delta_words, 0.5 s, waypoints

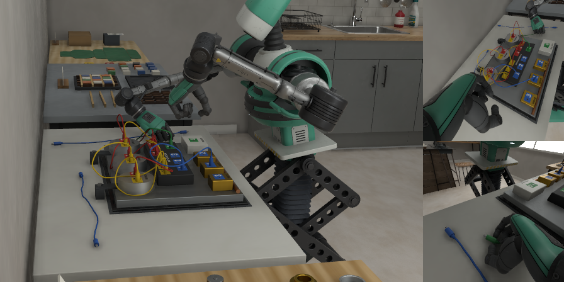R -142 683 2260, 35 86 38, 72 0 -69, 8, tips 18 30 106, 18 63 108, 7 43 68, -10 43 60, -22 41 54. L -24 419 1588, 37 90 23, 86 -25 -44, 12, tips 17 -28 106, 18 -66 107, 7 -44 74, -10 -40 66, -21 -39 60. Base. Camera 680, 1 29 96, 100 -4 0

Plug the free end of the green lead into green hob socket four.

R down 4 tipaway 0 close 8t499505500i500493501m499500506r500497506l501498506 L left 1 tipaway 0 open 1t500501500i500499500m500500500r500500500l500500500 B500500500
